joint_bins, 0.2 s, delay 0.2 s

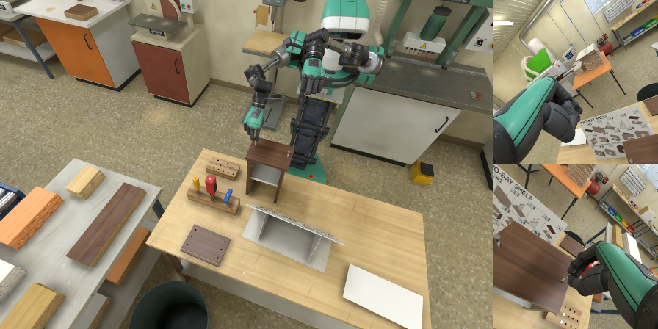R joints 77 32 -47 72 48 -82 26, 660 -220 387, 4 2 -100, 100 0 4, 2, tips 15 37 124, 24 54 125, 6 54 125, -10 41 61, -21 41 55. L joints 125 -24 -95 9 -109 70 -136, 657 -64 646, 43 5 -90, -89 -16 -43, 0, tips 21 -44 80, 17 -47 124, 6 -44 75, -10 -40 66, -22 -39 60. Torso joints 355. Base. Camera 1412 -23 1209, -58 -18 -80, -34 94 3

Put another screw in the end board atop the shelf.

126 128 128 127 127 130 128 0 128 128 128 128 128 128 128 128 128 128 128 128 128 128 128 128 127 128 126 128 128 127 0 128 128 128 128 128 128 128 128 128 128 128 128 128 128 128 128 128 128 128
